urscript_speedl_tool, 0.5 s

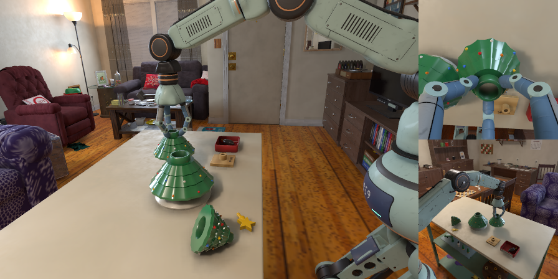R -123 244 764, 0 100 0, 58 0 81, 34, tips 0 -24 146, 22 13 146, -22 13 146. Base. Camera 1176, -1 34 94, 100 3 0

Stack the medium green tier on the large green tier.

speedl(in_tool([-0.124, -0.107, -0.153, 0.00, 0.00, 0.00]), a=5)
rq_move(221)
set_thumb([0.000, 0.000, 0.000])
set_index([0.000, 0.000, 0.000])
set_middle([0.000, 0.000, 0.000])
set_base([0.000, 0.000, 0.000])
